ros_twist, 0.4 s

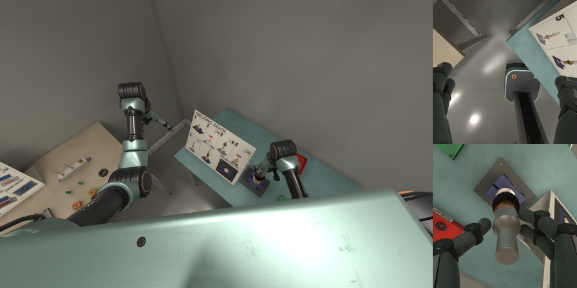R 338 -278 198, 0 0 -100, -2 100 0, 34, tips 0 -26 145, 12 25 146, -12 26 146. L 573 239 311, 0 0 -100, 0 -100 0, 126, tips 0 75 145, 12 -74 147, -12 -74 147. Base. Camera 120 -8 901, 50 -6 -86, -12 -99 0

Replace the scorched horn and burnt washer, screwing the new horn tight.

right_twist: {linear: {x: 0.002, y: 0.001, z: 0.001}, angular: {x: 0.01, y: 0.00, z: 2.11}}
right_gripper: {position: 0.034}
right_thumb: {thumb_x: 0.000, thumb_y: 0.000, thumb_z: 0.000}
right_index: {index_x: 0.000, index_y: 0.000, index_z: 0.000}
right_middle: {middle_x: 0.000, middle_y: 0.000, middle_z: 0.000}
left_twist: {linear: {x: 0.000, y: 0.000, z: 0.000}, angular: {x: 0.00, y: 0.00, z: 0.00}}
left_gripper: {position: 0.126}
left_thumb: {thumb_x: 0.000, thumb_y: 0.000, thumb_z: 0.000}
left_index: {index_x: 0.000, index_y: 0.000, index_z: 0.000}
left_middle: {middle_x: 0.000, middle_y: 0.000, middle_z: 0.000}
cmd_vel: {linear: {x: 0.000, y: 0.000}, angular: {z: 0.000}}
